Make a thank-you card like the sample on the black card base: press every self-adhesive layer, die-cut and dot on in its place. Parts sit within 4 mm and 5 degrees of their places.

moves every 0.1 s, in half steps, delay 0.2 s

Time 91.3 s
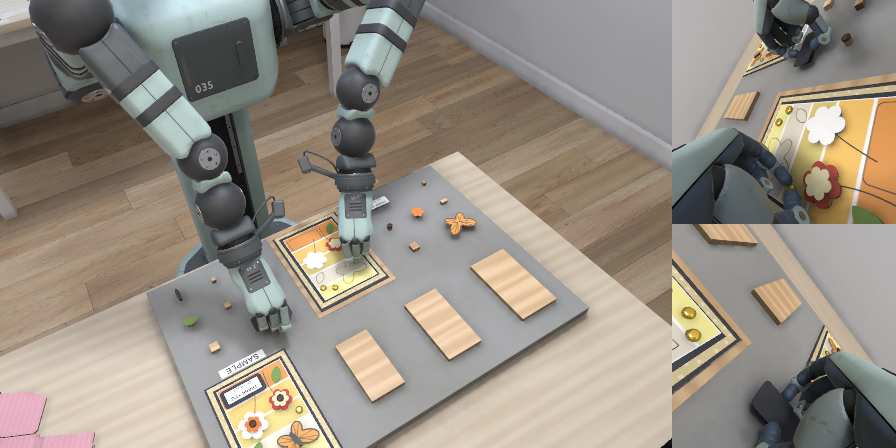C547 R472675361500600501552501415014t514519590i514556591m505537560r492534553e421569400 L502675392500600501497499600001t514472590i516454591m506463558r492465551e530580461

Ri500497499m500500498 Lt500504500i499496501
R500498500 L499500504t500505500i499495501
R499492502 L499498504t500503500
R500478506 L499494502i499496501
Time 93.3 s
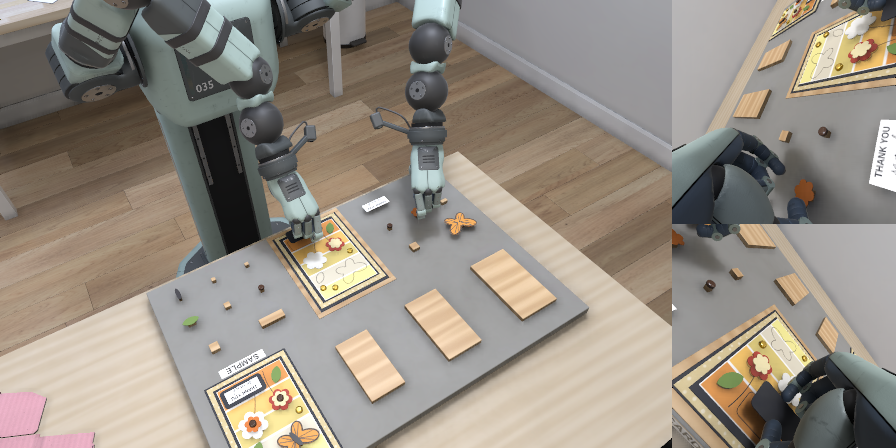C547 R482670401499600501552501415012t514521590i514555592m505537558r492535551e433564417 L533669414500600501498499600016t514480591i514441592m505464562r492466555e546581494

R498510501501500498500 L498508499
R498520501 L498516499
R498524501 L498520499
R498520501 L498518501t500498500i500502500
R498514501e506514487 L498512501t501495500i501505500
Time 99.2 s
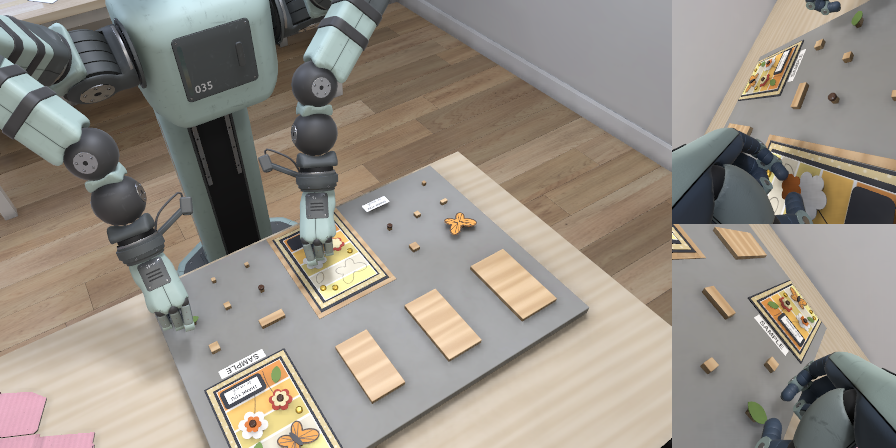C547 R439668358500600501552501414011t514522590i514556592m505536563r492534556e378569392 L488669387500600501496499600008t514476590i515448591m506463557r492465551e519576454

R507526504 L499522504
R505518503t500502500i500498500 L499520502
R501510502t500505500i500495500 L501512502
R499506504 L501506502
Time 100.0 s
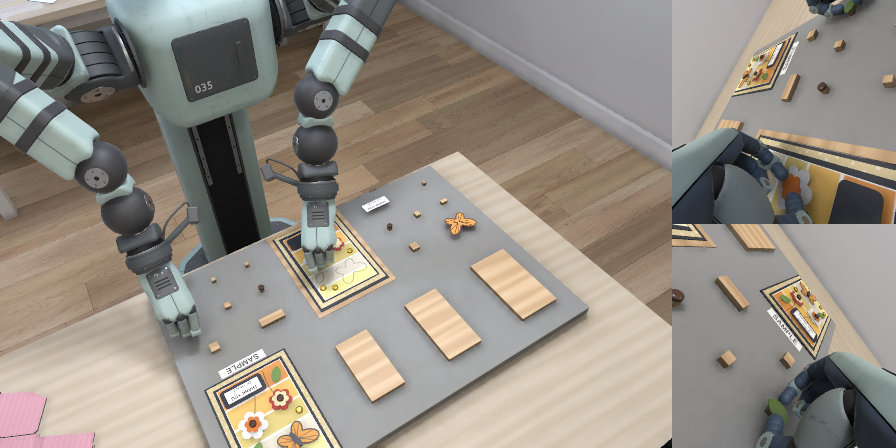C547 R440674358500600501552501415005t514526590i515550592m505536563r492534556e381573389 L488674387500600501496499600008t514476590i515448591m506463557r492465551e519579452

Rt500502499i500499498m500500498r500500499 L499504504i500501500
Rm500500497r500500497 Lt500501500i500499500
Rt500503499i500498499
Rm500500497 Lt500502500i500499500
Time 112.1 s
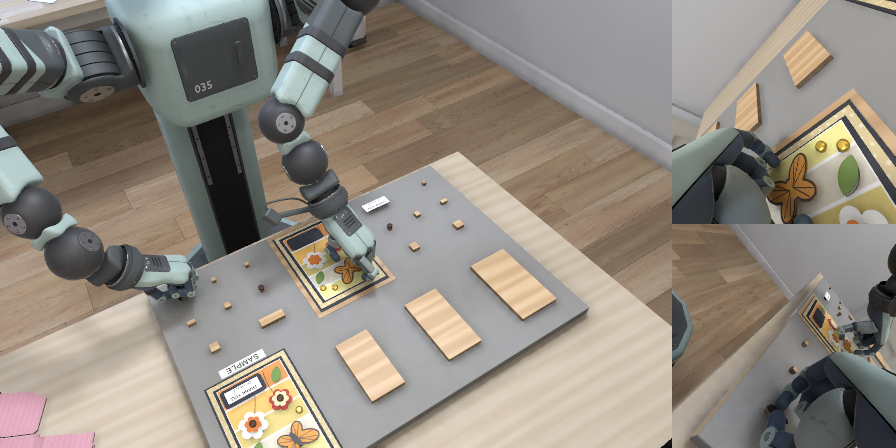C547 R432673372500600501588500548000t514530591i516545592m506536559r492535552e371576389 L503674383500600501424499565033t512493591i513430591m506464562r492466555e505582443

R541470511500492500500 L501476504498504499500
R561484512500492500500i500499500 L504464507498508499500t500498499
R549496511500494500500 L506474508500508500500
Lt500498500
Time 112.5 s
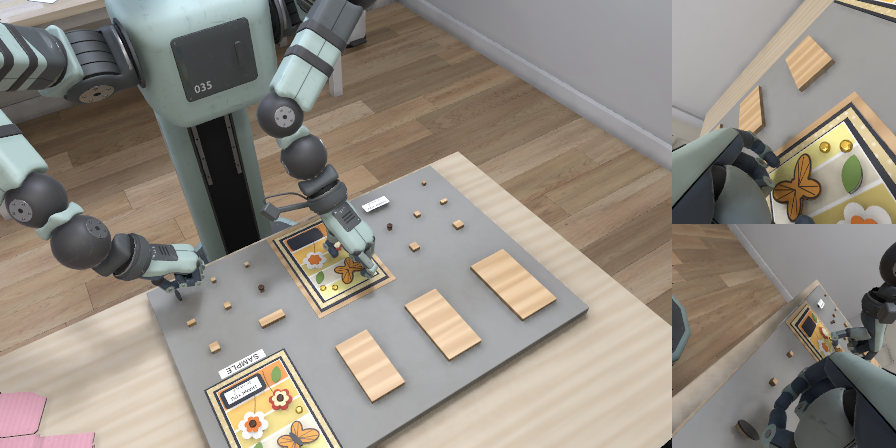C547 R440668373500600501585500552000t514532590i516543591m506536559r492535552e376574389 L503670384500600500426500567033t513493591i513430591m506464562r492466555e506579445

Rt500501500i500498500 Lt500499500
hold
Ri500498499
R501498502t500502500
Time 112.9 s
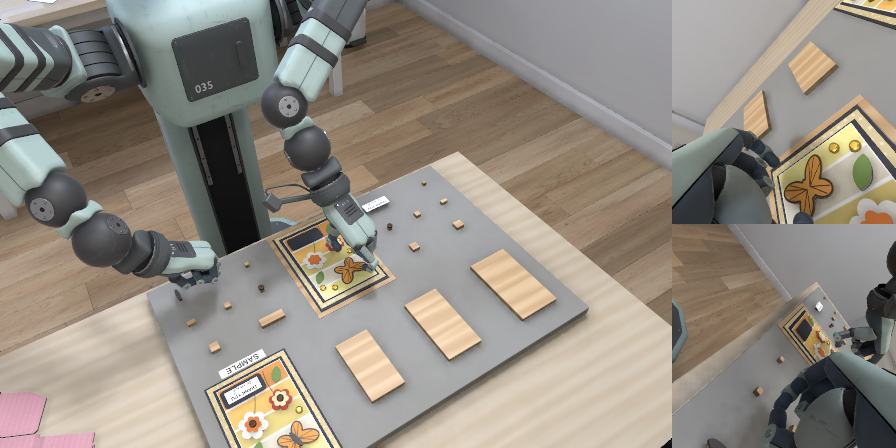C547 R442668374500600501585500553000t514532590i516542592m506536558r492535552e377574389 L503669384500600501427499568032t513491591i513430591m506464562r492466555e507578446

L506496508500502500500
L517488521500508500500
L531484539500514500500t500498499i500503500
L548490560499520502500t501494499i501506500
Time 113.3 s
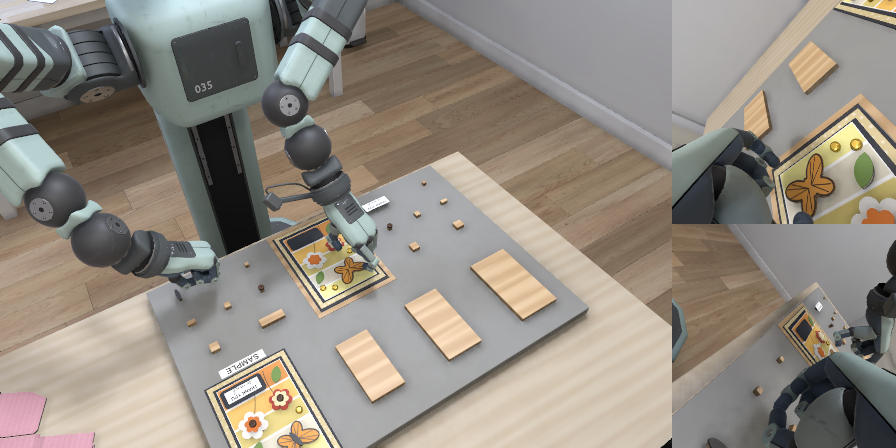C547 R442668373500600501585500553000t514533590i516542591m506536558r492535552e377574389 L505668385500600501429499570032t513491591i513430591m506464562r492466555e509577448

L559498574499524502500t501491500i501509501
L560504578500524500500t501490500i501510500
L552504570500522500500t501491500i501510500
L538502552500516500500t501493500i501505500
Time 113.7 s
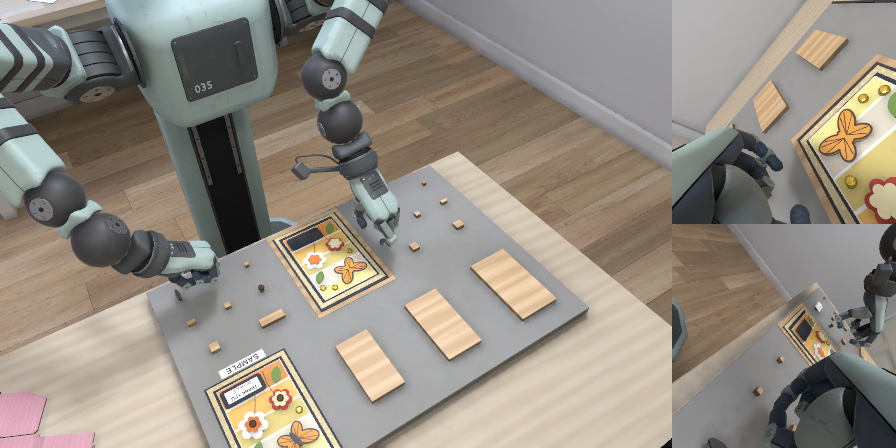C547 R443668374500600501585500553000t514533590i516542591m506536558r492535552e377574389 L516668399500600501441499581019t514483591i514439592m506464562r492466555e524572462

L525500531500510500500i500504500
L510500515t499504500
Lt499507500i500501500
L499500502t500501500
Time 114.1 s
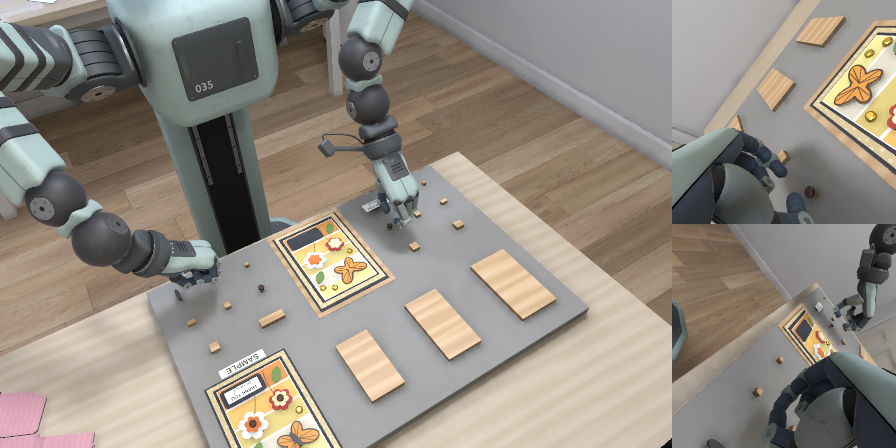C547 R443668374500600501585500553000t514533590i516542591m506536558r492535552e377574389 L521668407500600501448499585010t514477591i515445592m506464562r492466555e531572471

Lt501496500
Lt501496500
Lt500499500i500501500
L499498502t500500499i501503499m500500499r500500499
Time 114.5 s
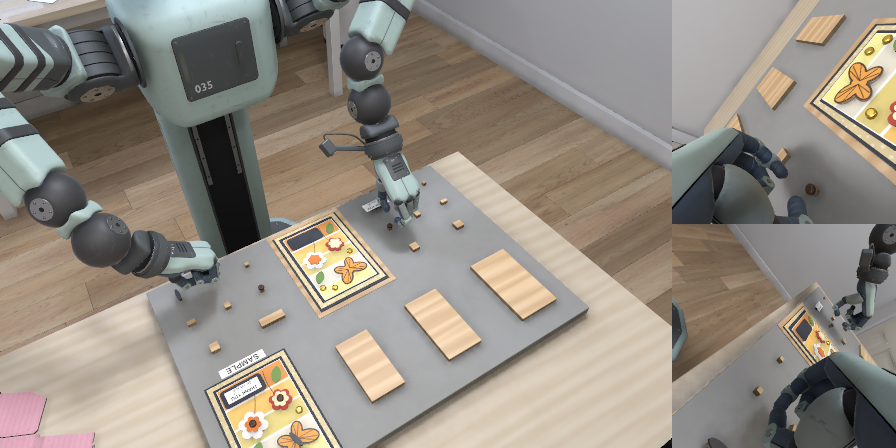C547 R442668374500600501585500553000t514533590i516542591m506536558r492535552e377574389 L521668407500600501448499585011t515477591i515446592m506464562r492466555e531572471

Lt500499500i500501500m500500501r500500501
R498498501 Lt500498499i500501499m499500500r500499500
R488500499t501499500i500502500m500500501r500499501 Lt500498500i499499500m500500501r500500501
R476500496500502500500t500496500i499507500m500500502r500499503
R465500493500504500500t500494500i499510500m499500504r500499504 Li500499501
R461500492m499500502
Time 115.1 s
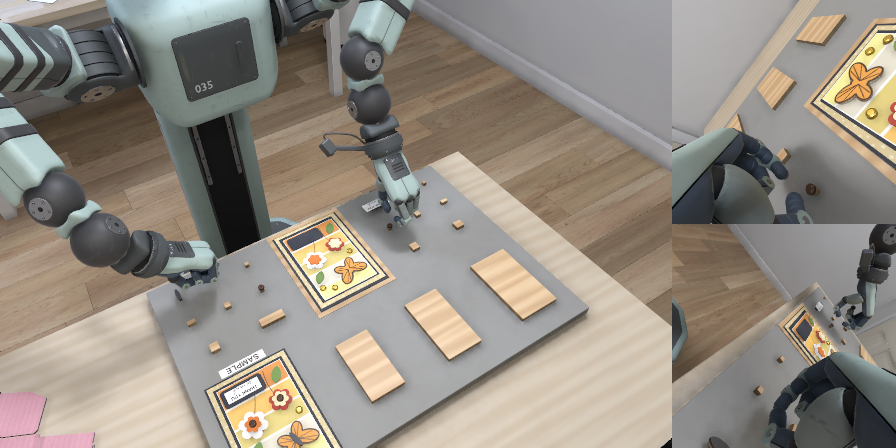C547 R441668373500600501585500553000t515532590i516543591m506536559r492534552e376574389 L521668407500600501448499585008t515476590i515447591m505464562r492466556e531572471

R469500492500502500500m500500502r500500501
R479500494
R490498497
hold
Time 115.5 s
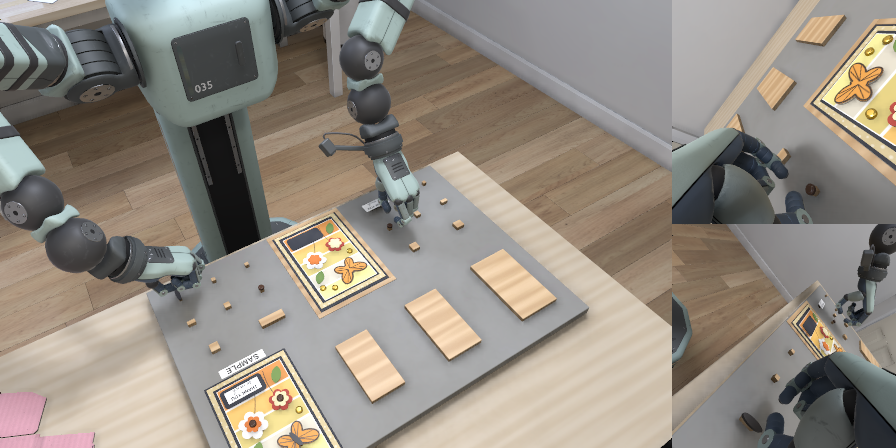C547 R434668371500600501586499551005t514527590i515552591m505536562r492534556e372574390 L521668407500600501448499585008t515475590i515446592m506464563r492466556e531572471

hold
R498510506498500501500
R495522509
R495524509
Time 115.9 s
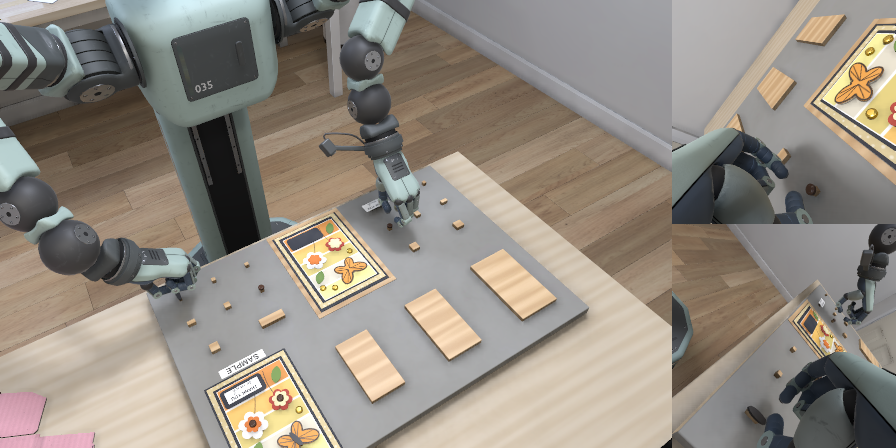C547 R433669371500600501586500551005t514526590i515553591m506536562r492534555e372574390 L521668407500600501448499585008t515475590i515446592m506464563r492466556e531572471

R498518506t500502500i500499500
R499512504t500506500i500495500
R499506502t500505500
R499502502i500495500
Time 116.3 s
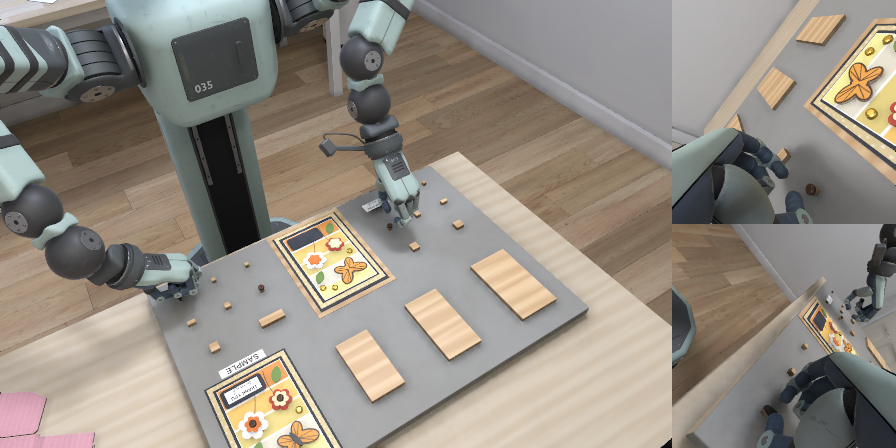C547 R433673372499600500586500551003t514528590i515551592m506536562r492534555e373576389 L521668407500600501448499585008t515475590i515446592m506464563r492466556e531572471

Rt500498500i500495500
Ri500495500
Ri500495500
Rt500502499i500499499m500500499r500500499
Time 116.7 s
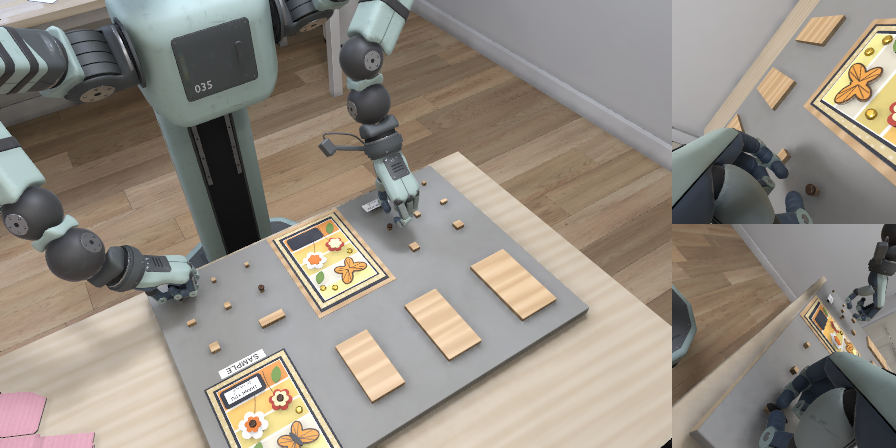C547 R432674372499600500586500551000t514529591i516545592m506536562r492534555e373576389 L521668407500600501448499585008t515475590i515446592m506464563r492466556e531572471

Rm500500498r500500498
Rt500504499i500499499
Rm500500498r500500498
Rm500500498
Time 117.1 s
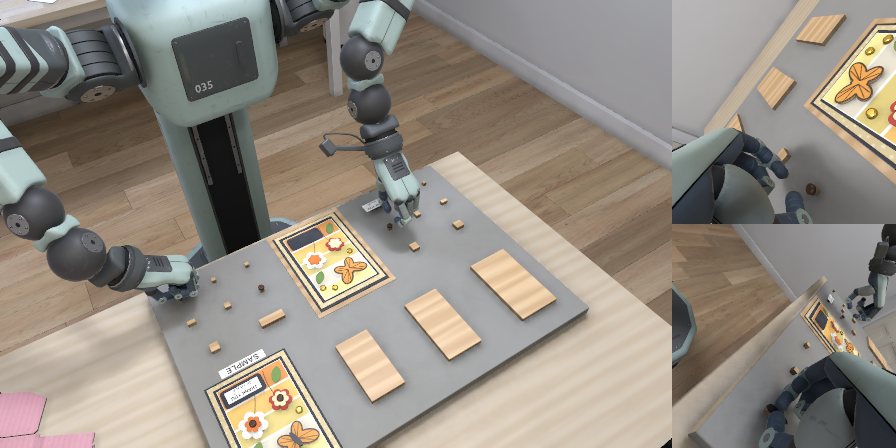C547 R432674372499600500586500551000t514529590i516545592m506536561r492534554e373576389 L521668407500600501448499585008t515475590i515446592m506464563r492466556e531572471

Rr500501498
R499496502m500500498
R501490502
R507476504
R517464507500496500500
R539470510500494500500
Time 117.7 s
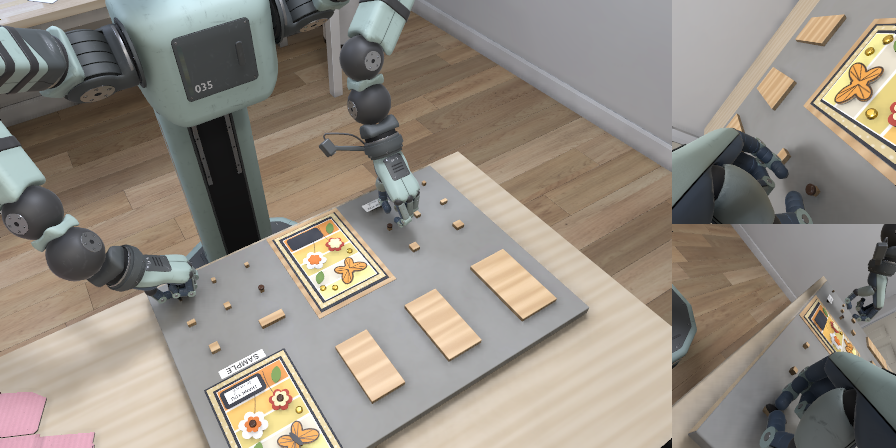C547 R433672372499600500586500551000t514530591i516545592m506536558r492535552e372575390 L521668407500600501448499585008t515475590i515446592m506464563r492466556e531572471

R563484513500492500500
R585496515500490500500
R601500519500488500500
R606500520500488500500
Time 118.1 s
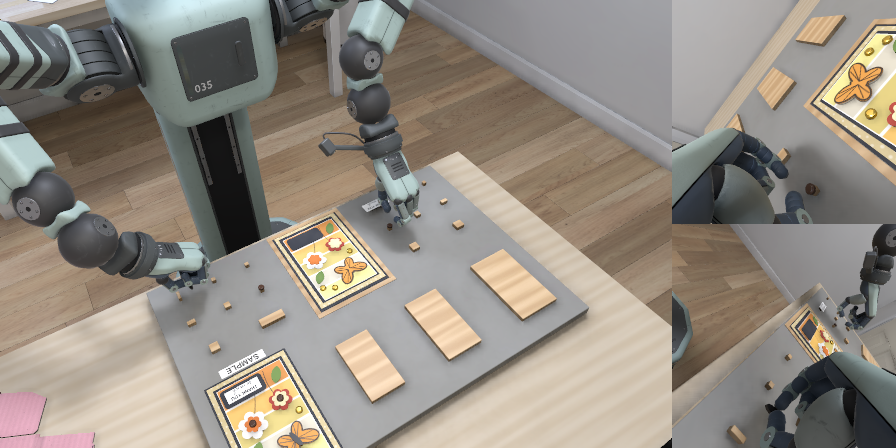C547 R442668374499600500584501555000t514530591i516545592m506536558r492535552e381574388 L521668407500600501448499585008t515475590i515446592m506464563r492466556e531572471

R608500523500488500500
R606500522499490498500
R606500522499490498500
R606500520501488498500
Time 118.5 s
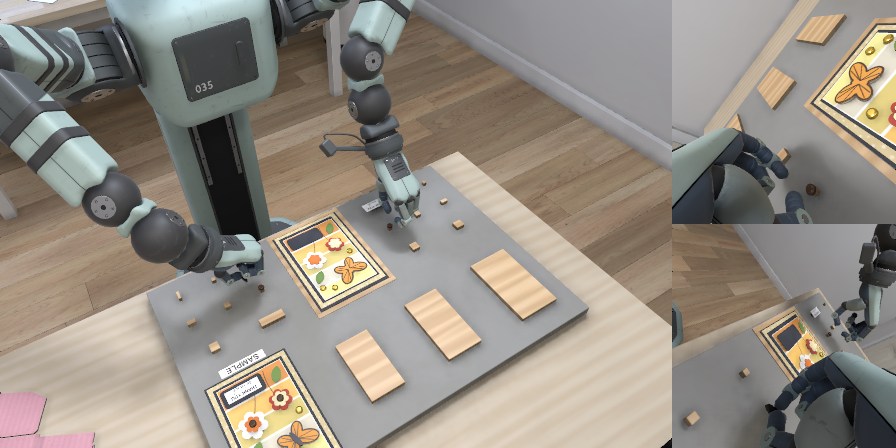C547 R465668378498600501578501562000t514530591i516545592m506536558r492535552e399577386 L521668407500600501448499585008t515475590i515446592m506464563r492466556e531572471

R606502520500488500500
R601502519500488500500
R592500519498490499500
R571500515499492498500
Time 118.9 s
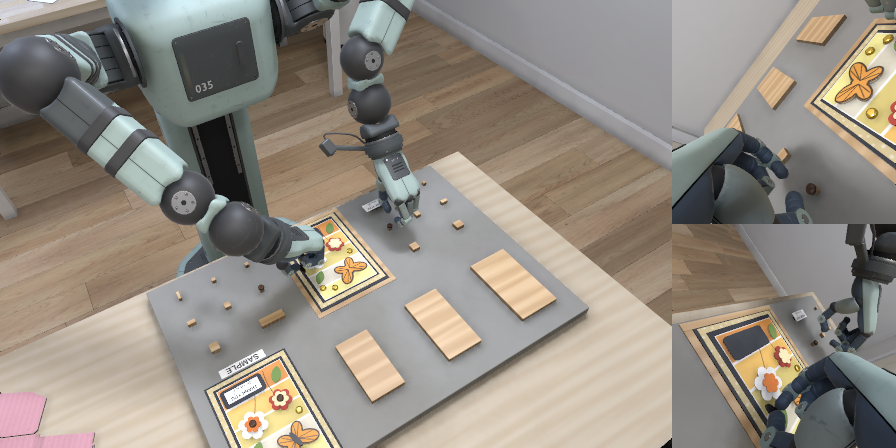C547 R488669382499600501573501569000t514530591i516545592m506536558r492535552e417584388 L521668407500600501448499585008t515475590i515446592m506464563r492466556e531572471

R547498510
R521498506500498500500
hold
hold
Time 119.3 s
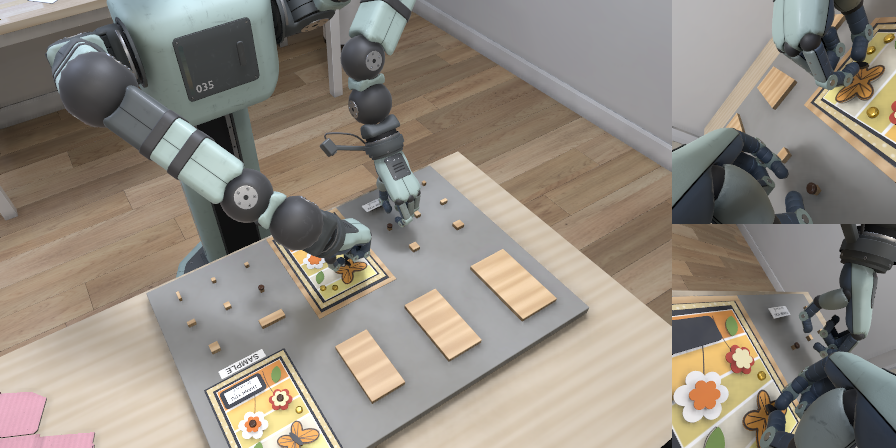C547 R501669384499600500569500572000t514530591i516545592m506536558r492535552e426590390 L522668407500600501448499585008t515475590i515446592m506464563r492466556e531572471

hold
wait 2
R496498499
hold
hold
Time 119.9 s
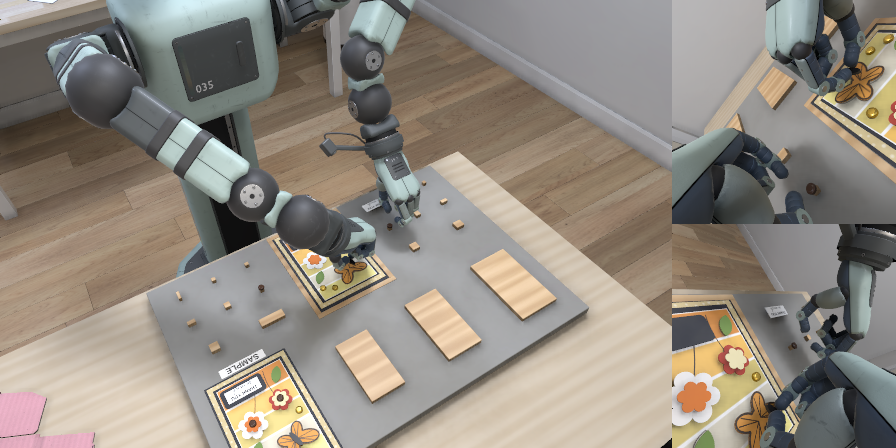C547 R502669385499600500569501573000t514530591i516545592m506536558r492535552e426590390 L521668407500600501448499585008t515475590i515446592m506464563r492466556e531572471

hold
R498510501i501497498 L496510499e506514491
R498520501t501503499 L493520496
R499524502 L493524496
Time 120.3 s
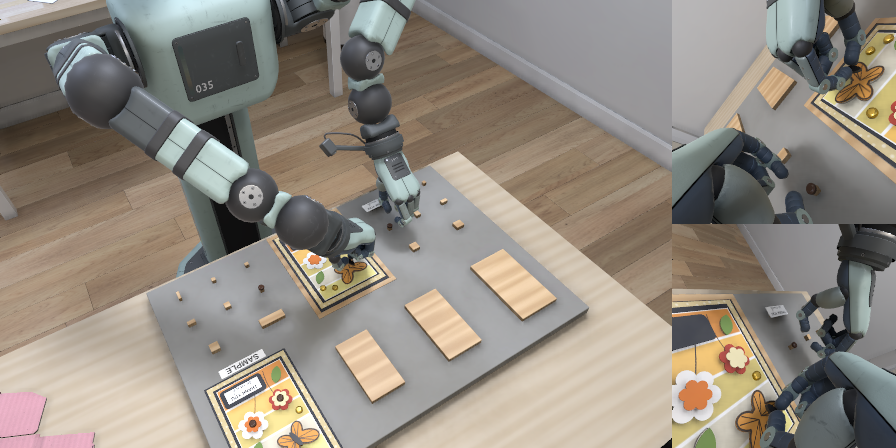C547 R501669384499600500569501573000t514530591i516545592m506536558r492535552e426590390 L521668407500600501448499585008t515475590i515446592m506464563r492466556e532573471

R499518502 L494520498t500499500i500502500
R497512503 L498512501t500496500i500505500
R497508503
R497506503 L499500502i501505500
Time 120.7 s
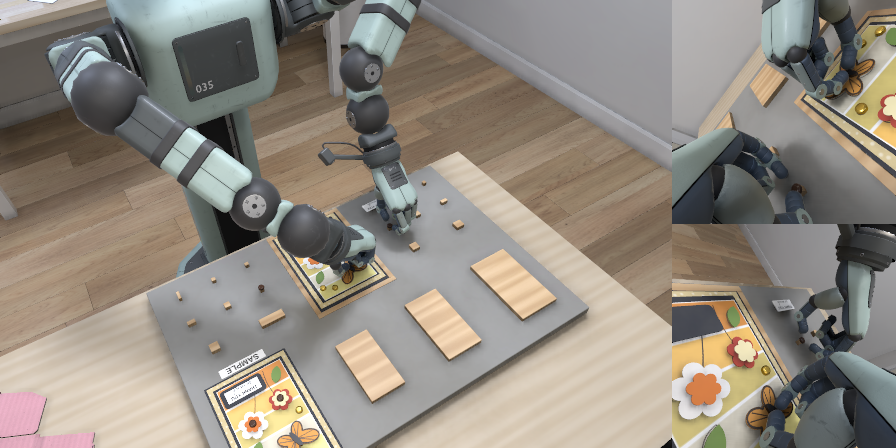C547 R502674384499600500569501573000t515530591i516545592m506536558r492535552e427592389 L521673406500600501448499585007t515475590i515447592m506464563r492466556e532576468

R498506501 Lt500498500i501505500
R498506501 Lt500498500i501505500
R498506501t500502499i500498499 Lt500503500i501505499
R496506501t500501500i500499500 Lt500500499i500502498m500500499r500500499
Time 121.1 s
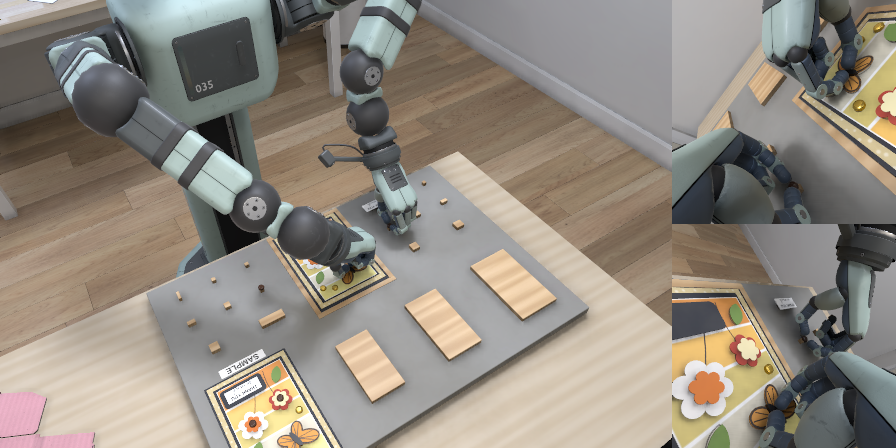C547 R502674384499600500569500573000t514530591i516545592m506536558r492535552e428593389 L521674406500600501448499585000t515471591i516453592m506464563r492466556e532576468

Rt500499500i500501500 Lt500499499i500502498m500500498r500500498
R496504501500500500500 Lt500497499i500502499m500500497r500500497
R494504498t500498501i500501500
Ri500502501 L498500501m500500497r500500498
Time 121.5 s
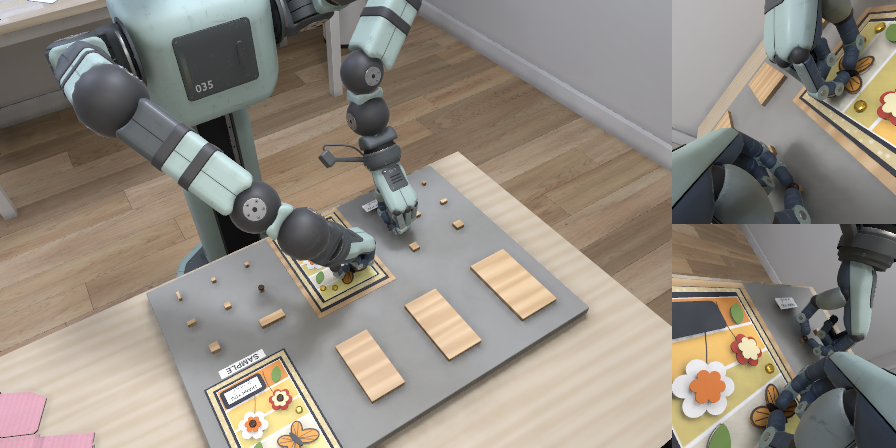C547 R502674384499600500569500573000t514529590i516545591m506536558r492535552e427593389 L521674406500600501448499585001t515472590i516454591m506463561r492466555e532576468

Rt500496501i500504501 L498500501r500499498
R496502501t500494501i499506501 L498496501
R496500501t500493501 L498490501
R496494501t500494501i499505501 L492476500
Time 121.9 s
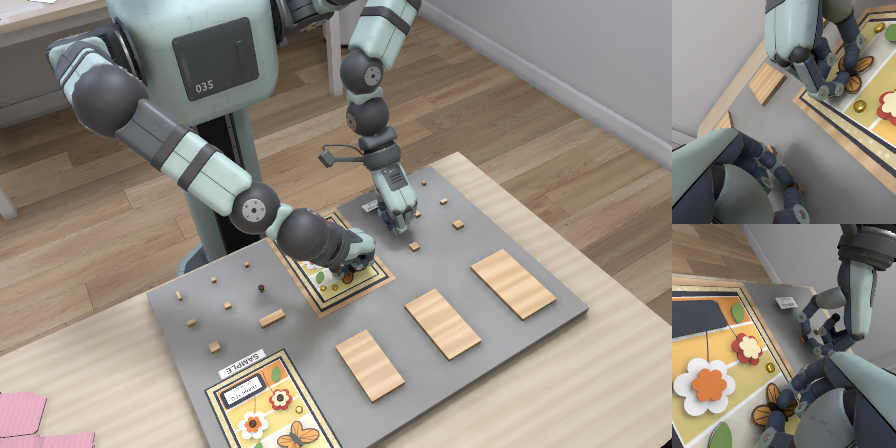C547 R501675384499600500569500573001t514528590i516547591m506536558r492535552e427593389 L521673406500600501448499585001t514472590i516454592m506463558r492466552e532576468

R496488501t500495501i500504501 L488464497t500497499i500504498
R496478501500506500500t500499500i500502500 L490472497
R492472500500514500500t500503500m500500502r500499502
R479468494500524500500t500505500m500500503r500499503e461472490 L498496501
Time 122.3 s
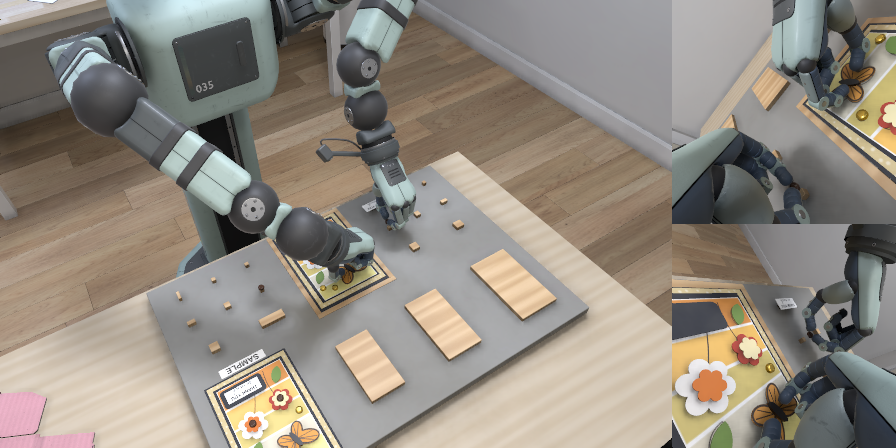C547 R501673384499600500569500572011t514521591i516553592m506536558r492535552e426591389 L519668405500600501448499585000t514472591i516454592m506463558r492465551e530572469

R463470490500530500500t500503499i499501500m499500504r500499504 L494498498
R446480486501534498500 L466496489
R434494482501538498500r500500501 L436496477
R429500481500540500500 L416498467
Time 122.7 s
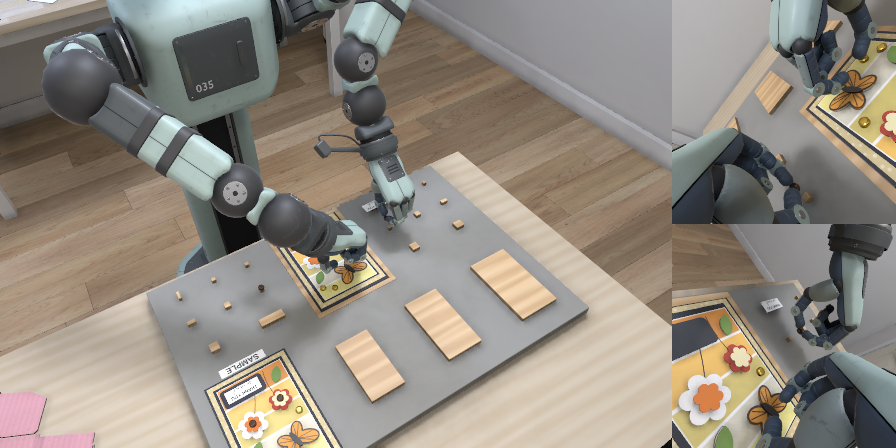C547 R496667382499600500581500559007t514525591i515554592m505536561r492534555e416584387 L518668405500600501448499585000t514472591i516455592m506463558r492465551e528572467

R430500481500538500500 L410500464
R432502482500538500500 L425502472
R435502480500538500500 L451502483
R438500483500536500500 L477500494
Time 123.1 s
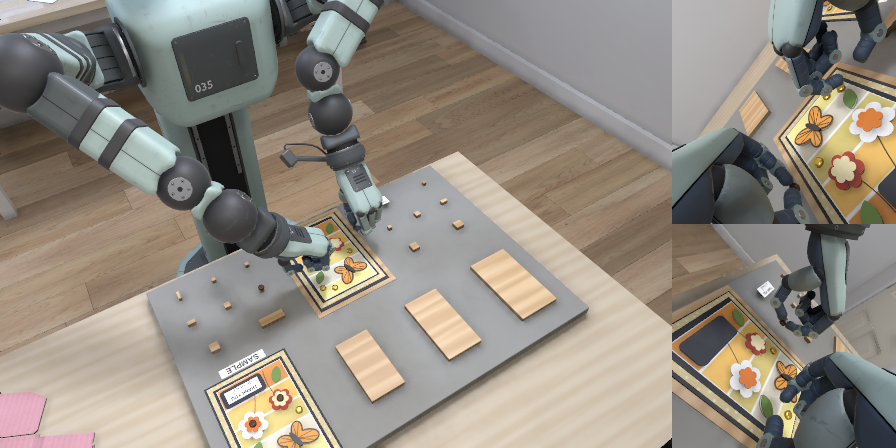C547 R481667378500600501594500533007t514525590i515554592m505536562r492534555e401578386 L501668398500600501448499585000t514472591i516455592m506463558r492465551e515571455

R444500485499532502500 L494500500
R457500491499524502500
R471500494500518500500
R486500498
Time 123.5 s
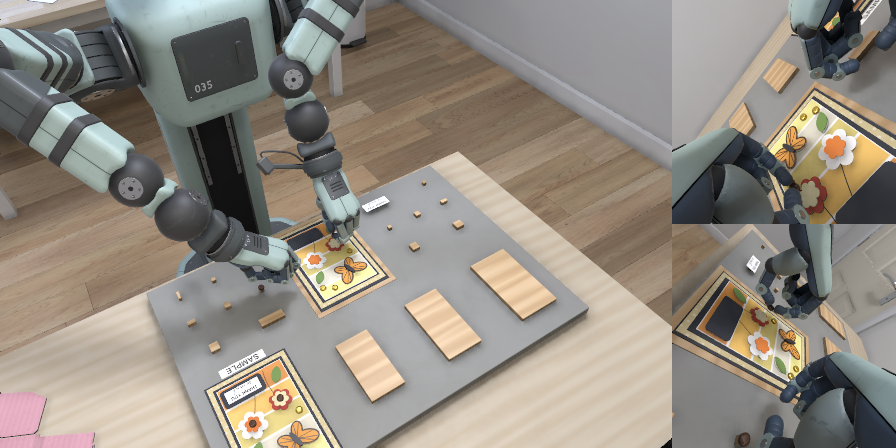C547 R469668374500600501600500508007t514525590i515554592m505536562r492534555e389576386 L497668396500600501448499585000t514472591i516455592m506463558r492465551e512571453

hold
hold
hold
R499498502
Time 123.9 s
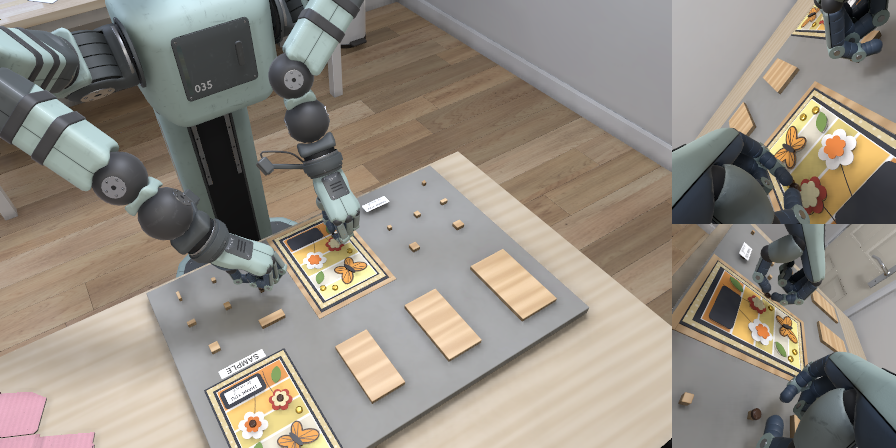C547 R466668373500600501600500503007t514525590i515554592m505536562r492534555e387576386 L497668396500600501448499585000t514472591i516455592m506463558r492465551e512571453

R499500502 L499500502
R498512506 L499508502e507512496
R499522510499500502500 L501518502
R500524508 L503522503
R502518507t500501500i500498500 L501518502
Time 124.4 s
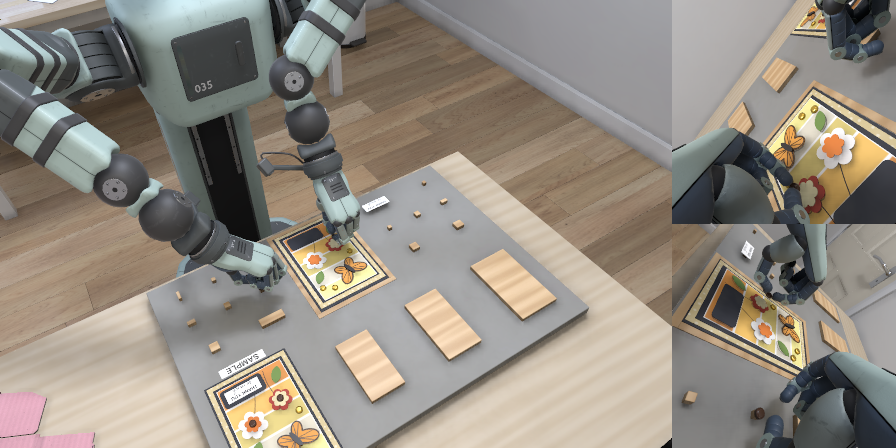C547 R466671374500600501600500503007t514525590i515554592m505536562r492534555e388577386 L497670396500600501448499585000t514472591i516455592m506463558r492465551e513573453

R501512504t501504500i501495500 L499512502
R499506504 L499508502
R499502502i500495500
Ri500495500 L499504504
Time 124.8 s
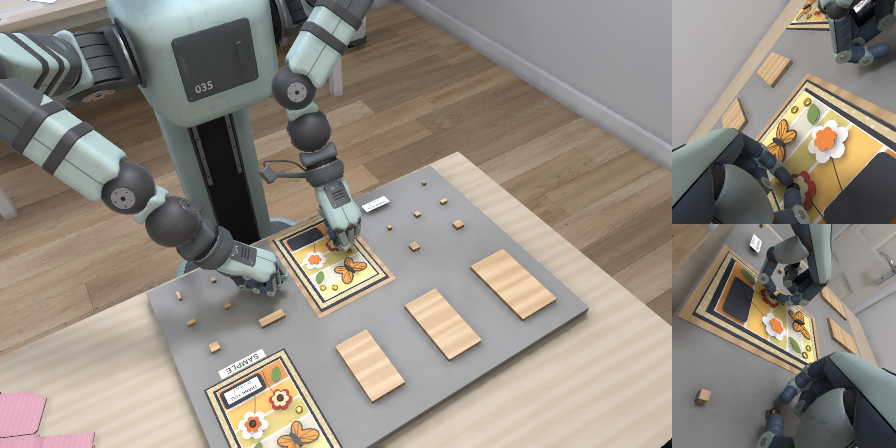C547 R466674374499600501600501503003t515528590i515551592m505536562r492534555e389579385 L497673396500600501448500585000t514472591i516455592m506463558r492465551e513575451

Rt500501500i501495500 L499506504
Rt500498500i501495499 Lt501497499i501502499
Rt500499500i500499499 L499506504t500499500i500501500
Rt500501499i500498498m500500499r500500498 L498506506t500501500i500500501
